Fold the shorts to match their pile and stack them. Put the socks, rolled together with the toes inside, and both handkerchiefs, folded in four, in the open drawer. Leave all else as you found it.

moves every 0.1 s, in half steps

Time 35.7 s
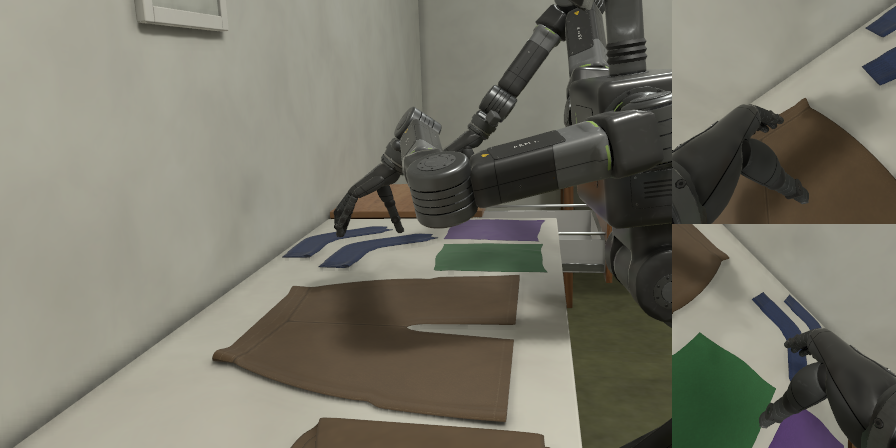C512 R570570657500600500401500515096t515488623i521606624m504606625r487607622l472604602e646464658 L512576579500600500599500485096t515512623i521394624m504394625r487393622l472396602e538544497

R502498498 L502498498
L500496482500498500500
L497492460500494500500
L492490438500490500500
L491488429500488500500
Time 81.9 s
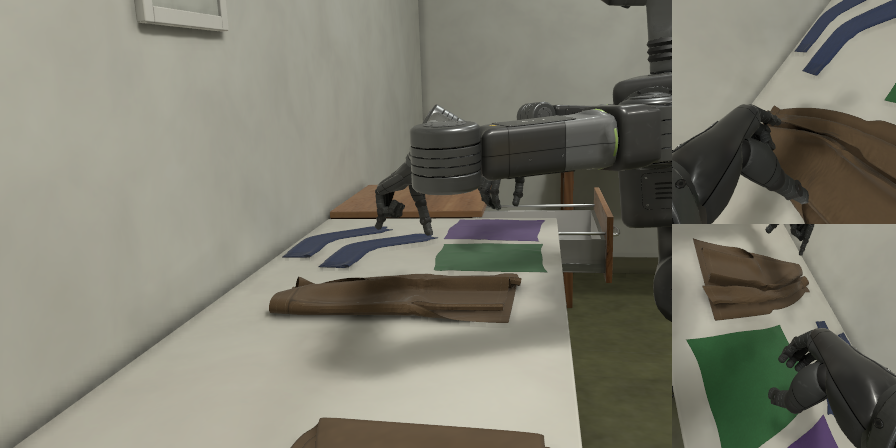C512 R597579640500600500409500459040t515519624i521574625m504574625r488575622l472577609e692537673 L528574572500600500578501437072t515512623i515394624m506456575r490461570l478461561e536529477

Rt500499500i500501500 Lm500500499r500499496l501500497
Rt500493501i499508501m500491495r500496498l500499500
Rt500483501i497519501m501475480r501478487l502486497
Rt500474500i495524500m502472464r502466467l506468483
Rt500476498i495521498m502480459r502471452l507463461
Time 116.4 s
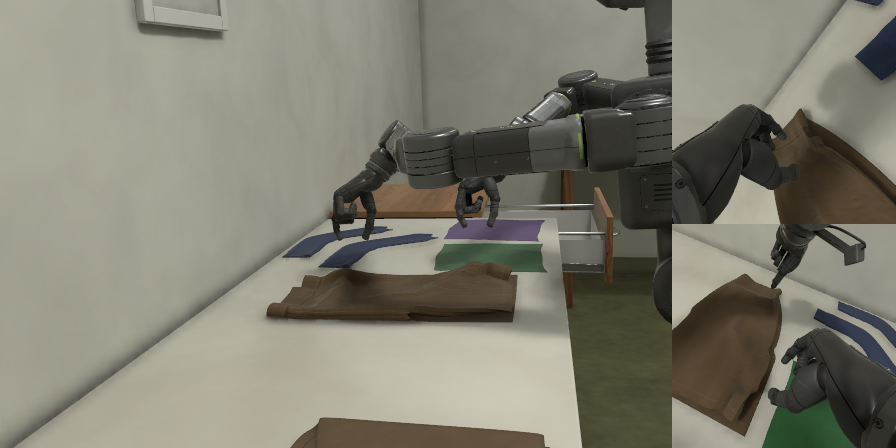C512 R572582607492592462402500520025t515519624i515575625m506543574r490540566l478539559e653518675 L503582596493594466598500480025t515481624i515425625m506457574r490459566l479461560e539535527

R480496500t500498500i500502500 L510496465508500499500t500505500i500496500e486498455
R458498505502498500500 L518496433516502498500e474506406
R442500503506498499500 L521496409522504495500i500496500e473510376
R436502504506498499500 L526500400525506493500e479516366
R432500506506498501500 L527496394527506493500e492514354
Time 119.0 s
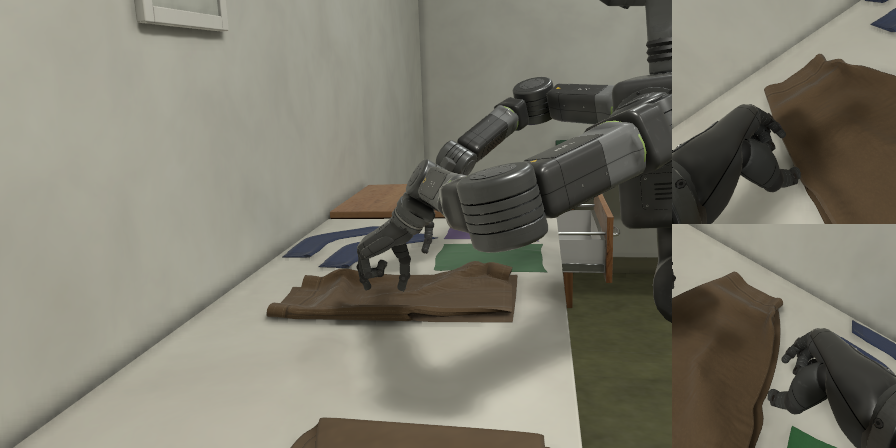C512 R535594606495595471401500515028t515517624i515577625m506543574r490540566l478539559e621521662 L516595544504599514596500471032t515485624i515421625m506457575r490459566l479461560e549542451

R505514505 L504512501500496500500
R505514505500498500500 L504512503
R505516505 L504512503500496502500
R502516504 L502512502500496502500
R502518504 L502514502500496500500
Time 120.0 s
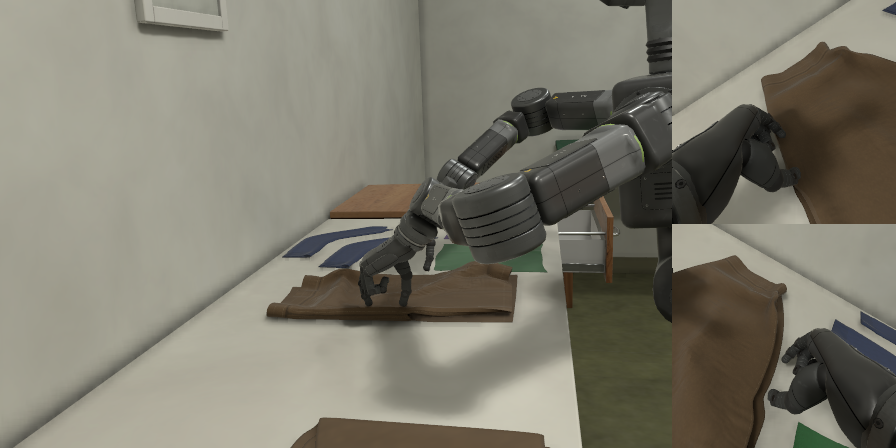C512 R536605607496596471401500515028t515517624i515577625m506543574r490540566l478539559e620528662 L516603545503599515597500477032t515485624i515421625m506457575r490459566l479461560e549546453

R500510496 L504510501500498500500
R499506492 L502512502
R499500490 L502510502
R499498488 L502508502
R499498490
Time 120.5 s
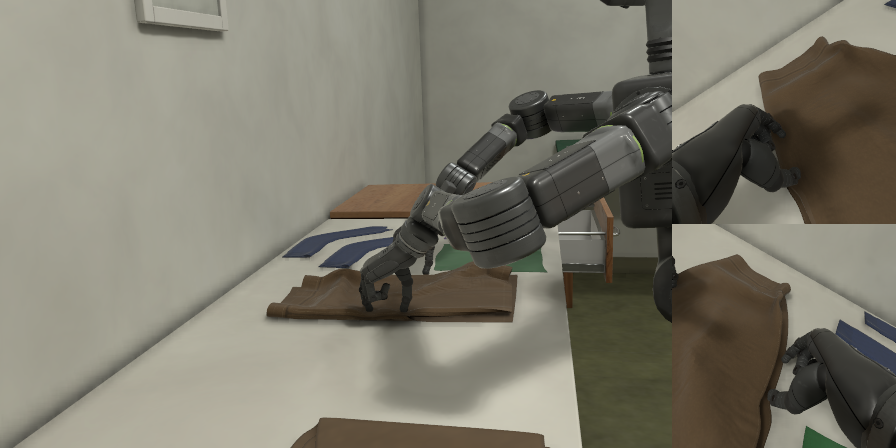C512 R535607605496596471401500514028t515517624i515577625m506543574r490540566l478539559e619529661 L516606545503599515598500478032t515485624i515421625m506457575r490459566l479461560e549547454

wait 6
L504498501
hold
hold
hold
R502500502
R502502502 L502502500
R502504500 L502504500
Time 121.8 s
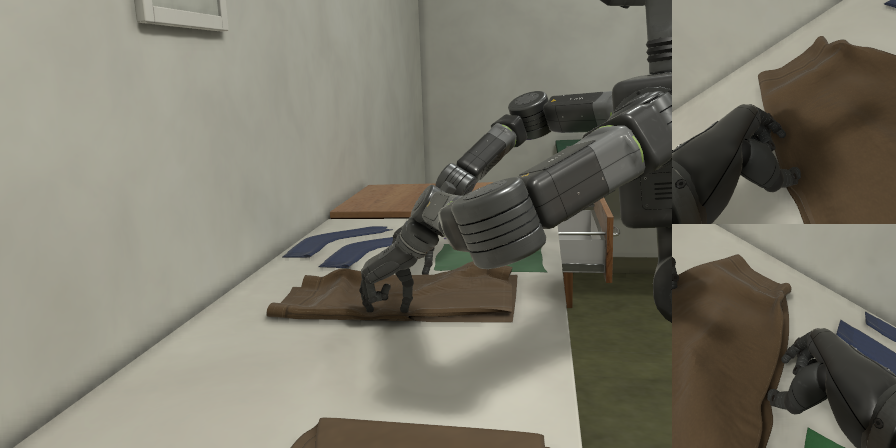C512 R535607605496596471401500515028t515517624i515577625m506543574r490540566l478539559e618530660 L517606545503599515598500478032t515485624i515421625m506457575r490459566l479461560e549548454

R502504500 L502504500
R502506500 L502504502
R504506500 L502504502
R504504500 L502504500
R504506500 L502504500
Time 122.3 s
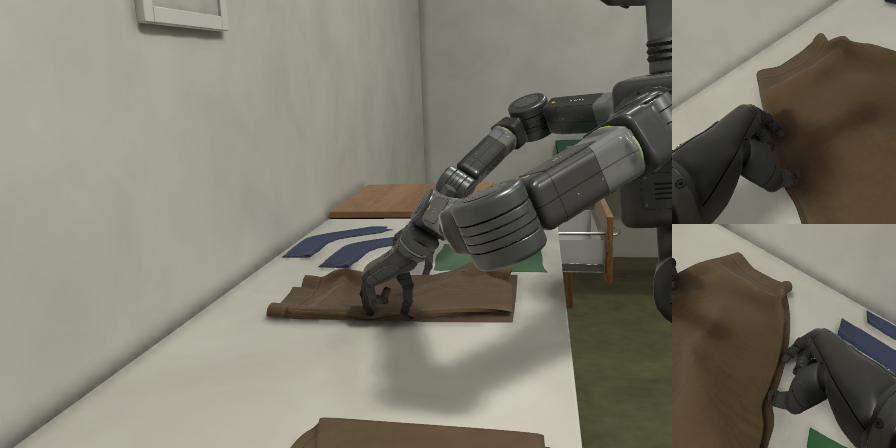C512 R535608604495596471401500515027t515517624i515577625m506543574r490540566l478539559e618531660 L517608545503599515598500478032t515485624i515421625m506457575r490459566l479461560e549548454

L502504500
Rt500499500
L502504500
hold
L502504500t501501501
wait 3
R502496500i499500501
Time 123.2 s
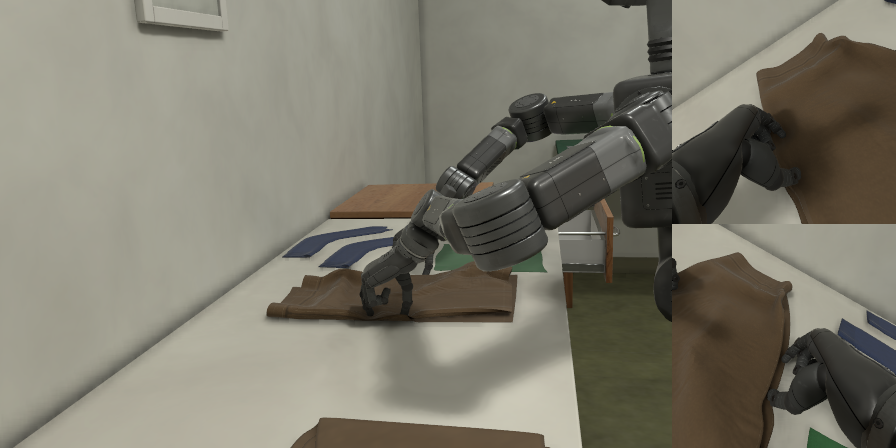C512 R535608604495596471401500514028t515517624i515577625m506543574r490540566l478539559e618531660 L517608545503599515598500478032t515486625i515421625m506457575r490459566l479461560e549549454

R502494500t499498501 Li500499500
R502494498
R501496496t500501500i500499500 Lt501500500
R499498494t500501499
R499498492
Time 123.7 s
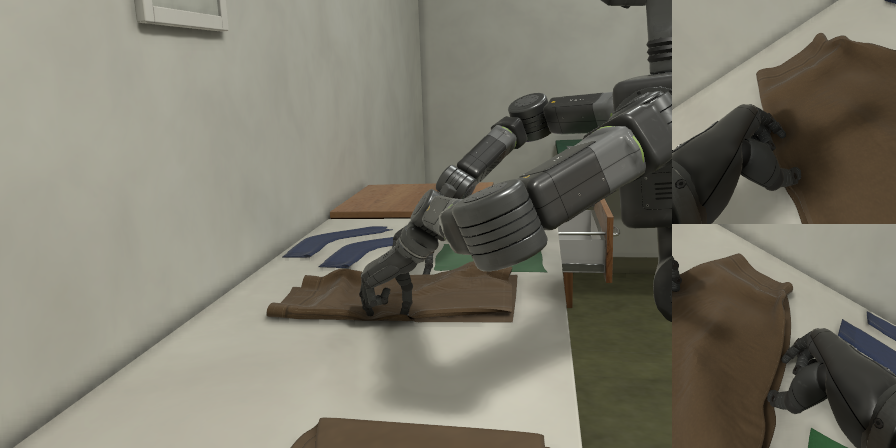C512 R535608604496596471401500515029t515516625i515577626m506543574r490540566l478539559e618531660 L516608545504599515598500478032t515486625i515421625m506457575r490459566l479461560e549549454

hold
Li500498501
hold
Lt501500499
hold
R502502502 Li500498500
R502504502 Lt501500500
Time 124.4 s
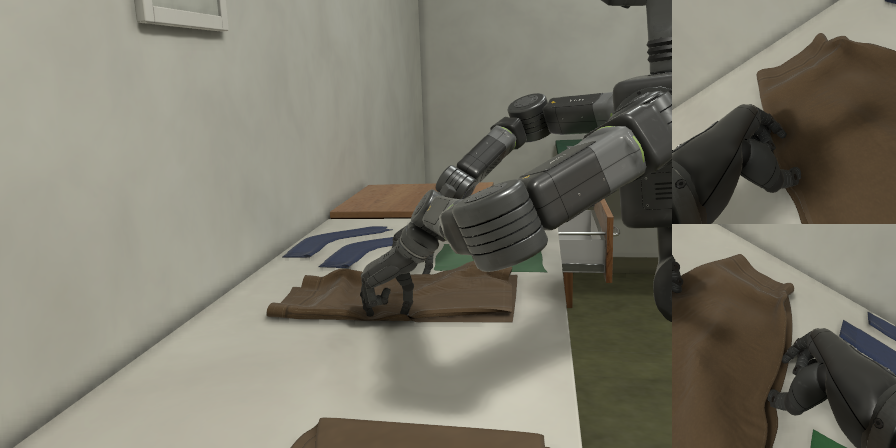C512 R535608603496596471401500514028t515516624i515577626m506543574r490540566l478539559e618531659 L516608545503599515598500478032t515486624i515421626m506457575r490459566l479461560e549549454

R502506500 Li500498499
R502506500i500500499
Lt501500501
R502506502
Rt500501501
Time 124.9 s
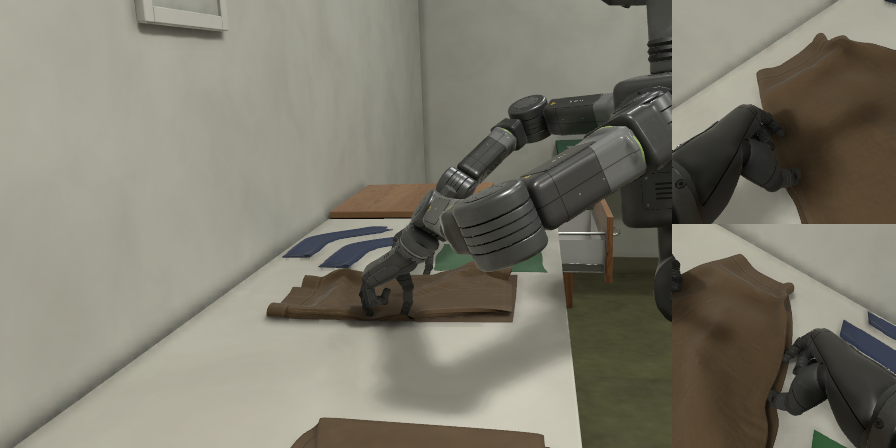C512 R534608603495595471401499515029t515516624i515577625m506543574r490540566l478539559e618532659 L517608545503599515598500478032t515486624i515420625m506457575r490459566l479461560e549549454

Rt500503500i500497500
Rt501508500i501493500m501500498r500501498l501500498 L502506502
R502506500t501511499i501490499m501500497r500500497
Rt500509499l501500497 Li499499501
Ri500495499m500500497r500500497
